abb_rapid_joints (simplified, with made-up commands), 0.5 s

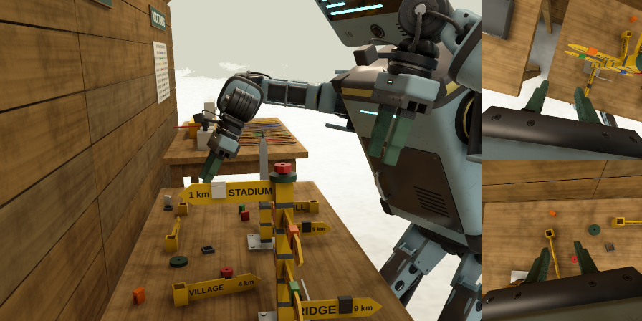R joints 128 51 -100 119 67 -79 -100, 541 -236 303, 49 -7 -87, -15 -99 0, 44. L joints 120 63 -57 121 100 -107 41, 430 297 454, 27 -9 -96, -30 -95 1, 47. Torso joints 411. Base. Camera 900 822 610, -39 -89 -23, -91 41 -4
T_ROB_R: MoveAbsJ [127.9,50.8,-100.2,118.7,66.7,-79.1,-100.2], v10, fine, tool0;
T_ROB_R: g_MoveTo 43.9;
T_ROB_L: MoveAbsJ [120.2,63.3,-56.9,120.7,99.9,-107.4,41.3], v10, fine, tool0;
T_ROB_L: g_MoveTo 46.8;
Set_torso [410.6];
Set_base [0.0,0.0,0.0];

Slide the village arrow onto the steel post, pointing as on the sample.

T_ROB_R: MoveAbsJ [127.9,51.0,-100.1,118.9,66.6,-79.0,-100.2], v150, fine, tool0;
T_ROB_L: MoveAbsJ [120.3,63.1,-56.9,120.8,100.0,-107.4,41.6], v150, fine, tool0;
Set_base [34.9,51.5,-0.1];
